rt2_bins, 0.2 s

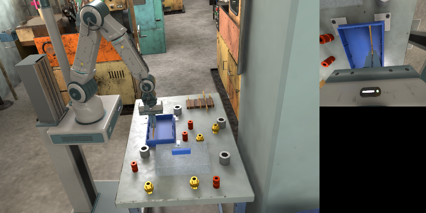R 391 -60 65, 0 -3 -100, -100 -7 0, 2. Base. Camera 598 -1079 796, -14 84 -52, 99 9 -11

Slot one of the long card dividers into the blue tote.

0 128 129 125 128 128 128 254 128 128 128
